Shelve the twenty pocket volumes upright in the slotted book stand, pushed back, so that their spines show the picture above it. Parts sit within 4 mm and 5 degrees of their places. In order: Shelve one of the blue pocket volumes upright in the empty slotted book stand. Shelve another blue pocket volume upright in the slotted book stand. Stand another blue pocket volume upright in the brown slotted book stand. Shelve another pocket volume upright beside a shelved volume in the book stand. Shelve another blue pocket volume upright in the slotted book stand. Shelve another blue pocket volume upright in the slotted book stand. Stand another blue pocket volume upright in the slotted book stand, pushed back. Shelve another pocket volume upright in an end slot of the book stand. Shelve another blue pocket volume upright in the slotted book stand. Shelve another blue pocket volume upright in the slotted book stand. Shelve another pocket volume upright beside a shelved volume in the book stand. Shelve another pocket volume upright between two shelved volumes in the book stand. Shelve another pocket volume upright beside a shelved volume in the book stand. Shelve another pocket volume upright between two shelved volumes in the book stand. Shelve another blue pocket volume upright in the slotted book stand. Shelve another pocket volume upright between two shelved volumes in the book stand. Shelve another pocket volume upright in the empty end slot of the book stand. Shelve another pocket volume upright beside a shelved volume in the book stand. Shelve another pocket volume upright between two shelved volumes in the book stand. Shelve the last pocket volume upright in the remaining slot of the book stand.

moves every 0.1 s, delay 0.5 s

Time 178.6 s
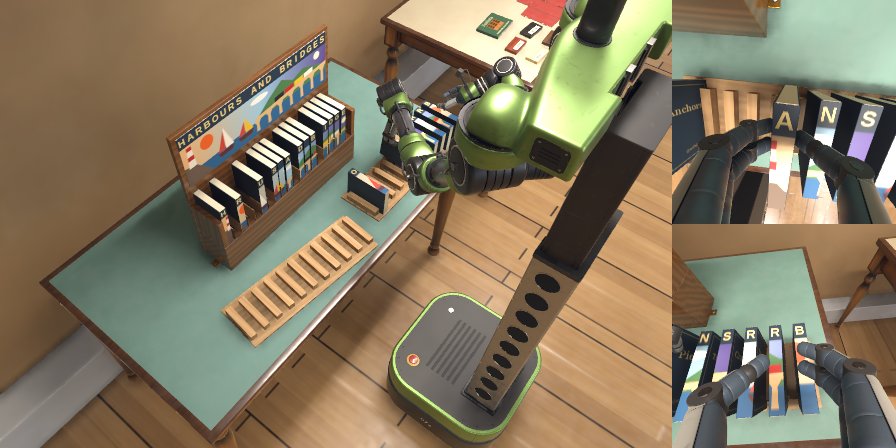C553 R590824619445571544563500578029t500476645i512522647m488522647e639795522 L547831588491600498563507577018t500518645i512483647m488483647e559777490

L455477438510500514500
L454479438510500514500
L454480438511500514500
L454480438511500514500
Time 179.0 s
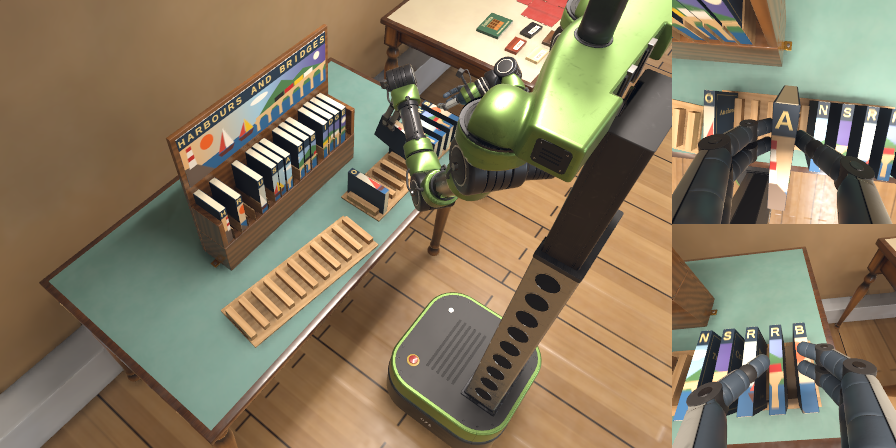C553 R590824619445571544563500578029t500476645i512522647m488522647e639795522 L541811580477597509562507578018t500518645i512483647m488483647e560784479

L454481438511499514500
L454484438510499514500
L454487437510499514500
L455491438510499514500
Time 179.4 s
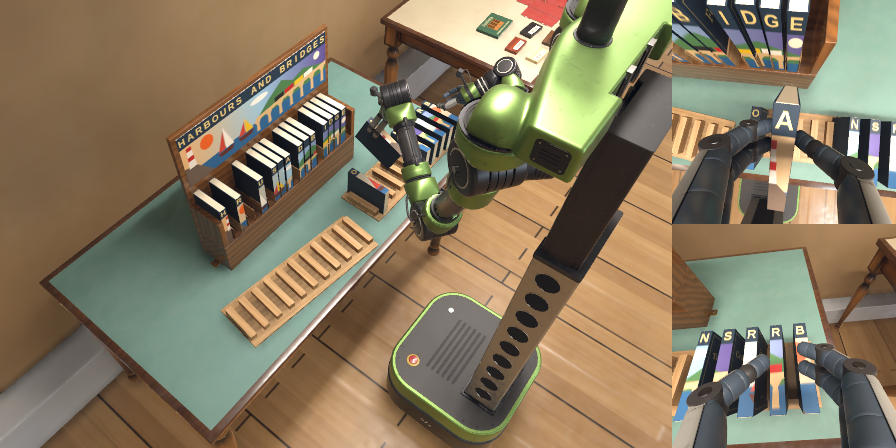C553 R590824619445571544563500578029t500476645i512522647m488522647e639795522 L526804562464591521561507579018t500518645i512483647m488483647e561791461

L455495438511499515500
L455499438511499515500
L455502438511499515500
L456504438511499514500
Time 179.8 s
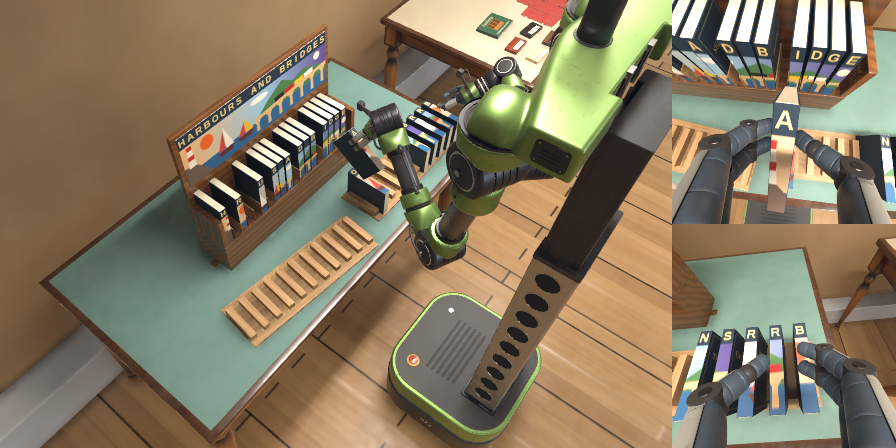C553 R590824619445571544563500578029t500476645i512522647m488522647e639795522 L511798543451581531560506580018t500518645i512483647m488483647e565795444

L456507438510499514500
L456509438510499514500
L455511438511499514500
L455512438511499515500
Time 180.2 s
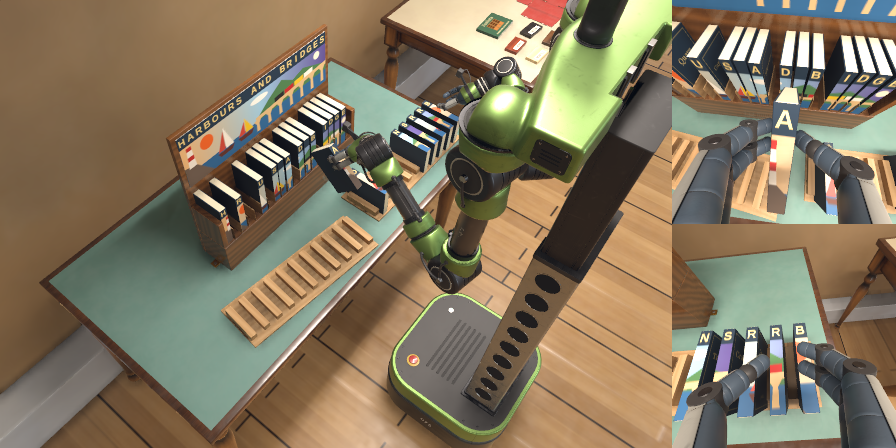C553 R590824619445571544563500578029t500476645i512522647m488522647e639795522 L496797524440569540559505580018t500518645i512483647m488483647e575795431

L455513438511499515500t500479491i500519492
L455514438511499515500
L455514439511499515500
L458514444511499514500
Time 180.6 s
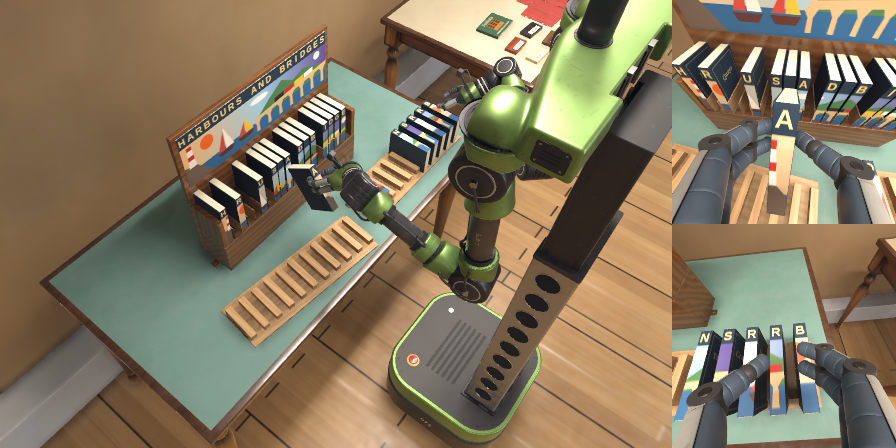C553 R590824619445571544563500578029t500476645i512522647m488522647e639795522 L481799505431554547559504581018t500518645i512483647m488483647e584794429

L463514450511499514500
L472514463511499514500
L480513477511499514500
L484512493511499514500
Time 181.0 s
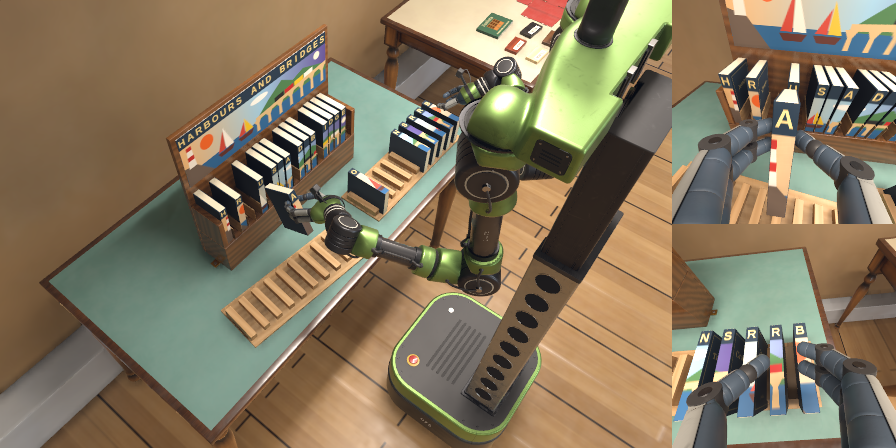C553 R590824619445571544563500578029t500476645i512522647m488522647e639795522 L467803487424537553558502581018t500518645i512483647m488483647e583794434

L485511504510499514500
L485509508509499512500
L488508509507499509500
L492504505505499506500
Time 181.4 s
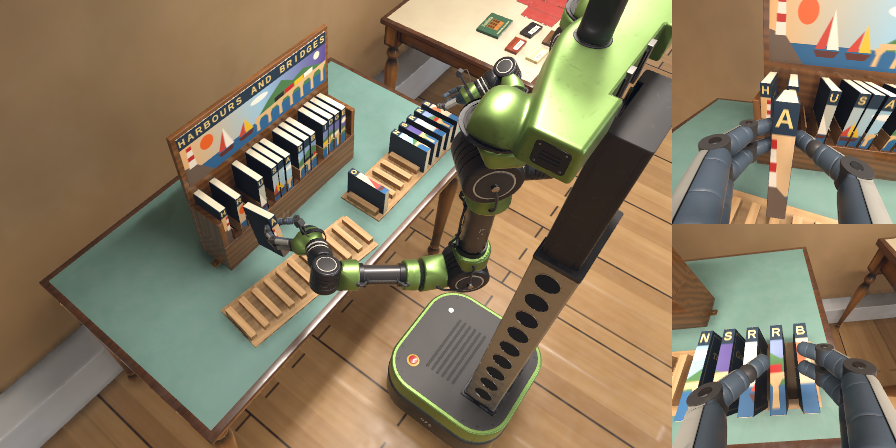C553 R590824619445571544563500578029t500476645i512522647m488522647e639795522 L455808472420518557558501582018t500518645i512483647m488483647e575795436

L497502502
hold
L501499500
hold
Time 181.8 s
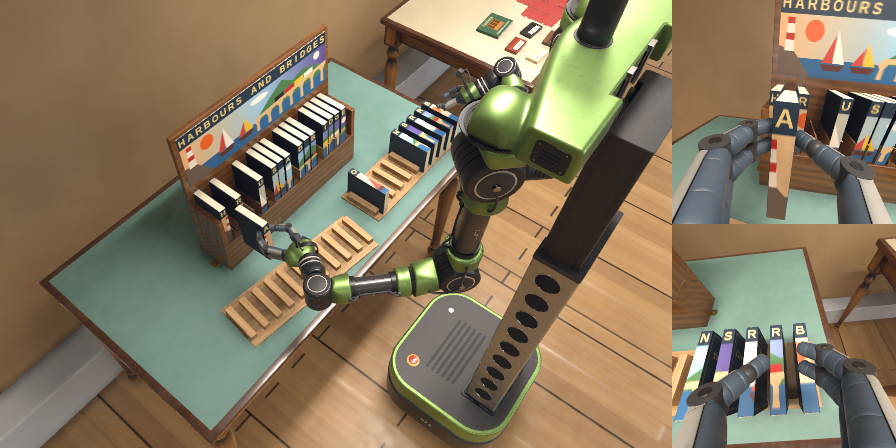C553 R590824619445571545563500578029t500476645i512522647m488522647e639795522 L450811473418501557557500582018t500518645i512483647m488483647e569795435

hold
hold
hold
L501498501
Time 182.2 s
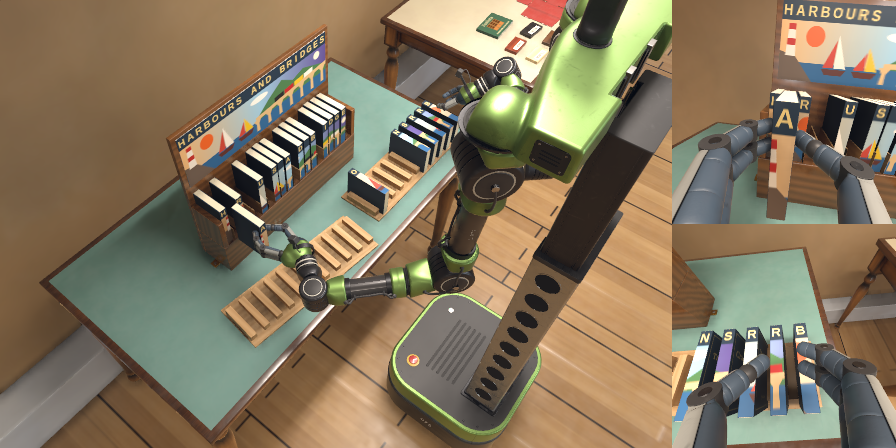C553 R590824619445571545563500578029t500476645i512522647m488522647e639795522 L448812474417496556556499583018t500518645i512483647m488483647e568795435

hold
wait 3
L501498499500501501500
L499497500
L494497505
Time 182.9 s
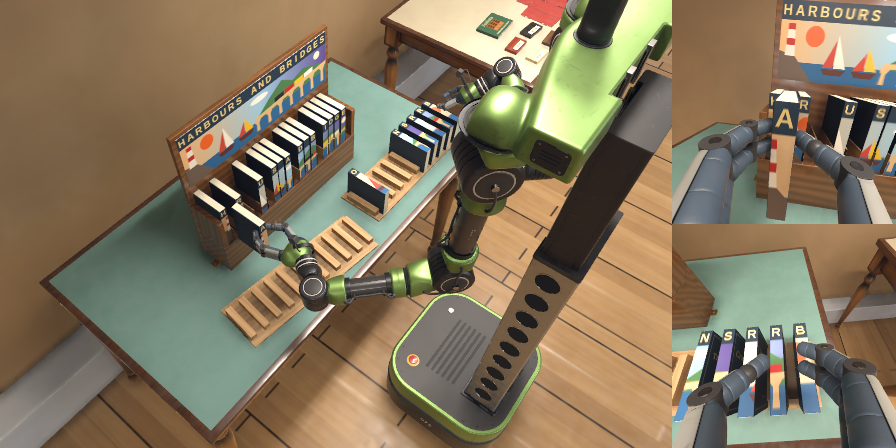C553 R590824619445571545563500578029t500476645i512522647m488522647e639795522 L448812474417496556556499583018t500518645i512483647m488483647e568795435

L489498509
L490499509
L494499505
hold
L500498500
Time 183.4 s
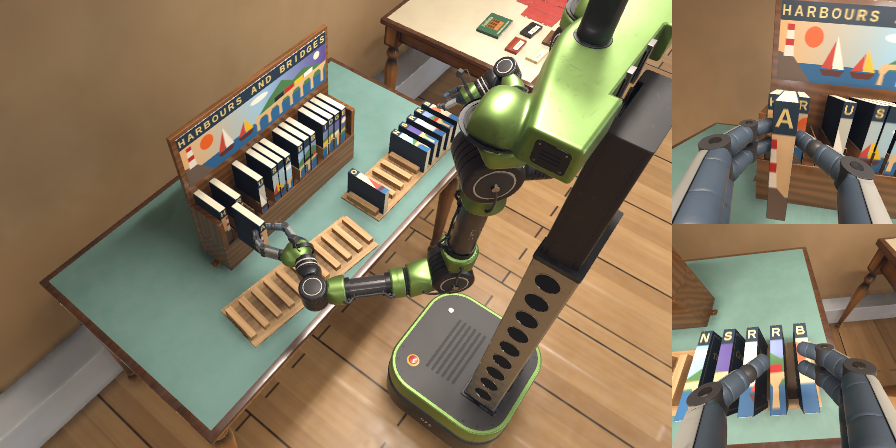C553 R590824619445571545563500578029t500476645i512522647m488522647e639795522 L448811475418496557557500582018t500518645i512483647m488483647e567795435

hold
hold
L489500509
L477502518
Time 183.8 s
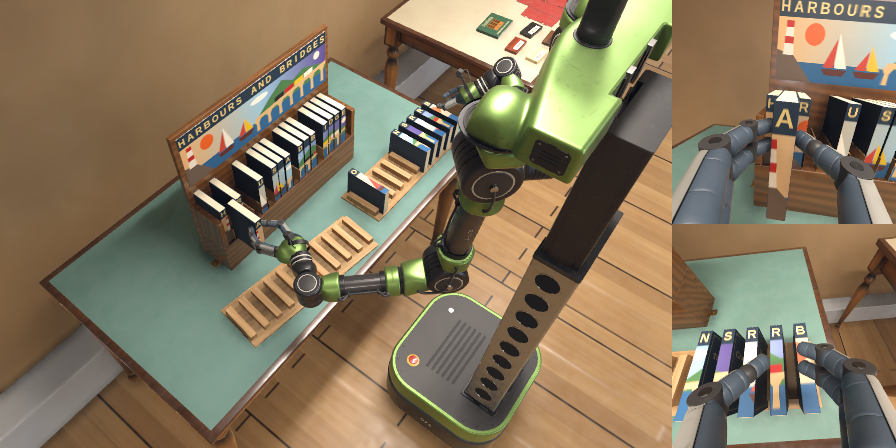C553 R590824619445571545563500578029t500476645i512522647m488522647e639795522 L445811477418496557557500582018t500518645i512483647m488483647e565795435

L465503527
L461505531500500500500t500484494i500515494m500514495
L467504526t500495498i500505498m500505498
L477503519t500501500i500499500m500499500
L489501510t500502500i500498500m500498500
